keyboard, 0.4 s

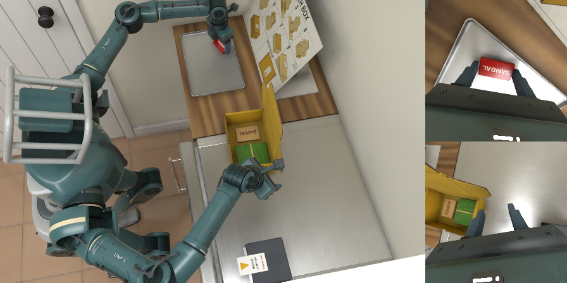R 135 1106 428, 48 82 31, 53 0 -85, 50. L -4 1243 1040, 5 100 5, 57 1 -82, 72. Base. Camera 1262, -3 89 45, 100 3 0

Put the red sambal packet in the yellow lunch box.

L> d1 r6 s1 x5
